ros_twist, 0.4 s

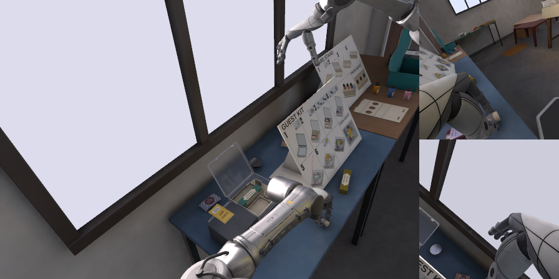R 576 -382 420, 0 0 -100, 100 0 0, 104, tips 9 -10 133, 25 112 135, 7 113 135, -11 113 131. L 359 -119 18, -22 -2 -97, 26 96 -8, 3, tips 16 -36 134, 18 -64 135, 7 -48 70, -11 -45 62. Base. Camera 234 458 780, 56 -58 -59, -78 -60 -15

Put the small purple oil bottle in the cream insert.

right_twist: {linear: {x: 0.000, y: 0.000, z: 0.000}, angular: {x: 0.00, y: 0.00, z: 0.00}}
right_gripper: {position: 0.104}
right_thumb: {thumb_x: 0.000, thumb_y: 0.000, thumb_z: 0.000}
right_index: {index_x: 0.000, index_y: 0.000, index_z: 0.000}
right_middle: {middle_x: 0.000, middle_y: 0.000, middle_z: 0.000}
right_ring: {ring_x: 0.000, ring_y: 0.000, ring_z: 0.000}
left_twist: {linear: {x: 0.000, y: 0.001, z: 0.011}, angular: {x: 0.00, y: 0.00, z: 0.00}}
left_gripper: {position: 0.000}
left_thumb: {thumb_x: 0.000, thumb_y: 0.000, thumb_z: 0.000}
left_index: {index_x: 0.000, index_y: 0.000, index_z: 0.000}
left_middle: {middle_x: 0.000, middle_y: -0.001, middle_z: -0.002}
left_ring: {ring_x: 0.000, ring_y: -0.002, ring_z: -0.002}
cmd_vel: {linear: {x: 0.000, y: 0.000}, angular: {z: 0.000}}
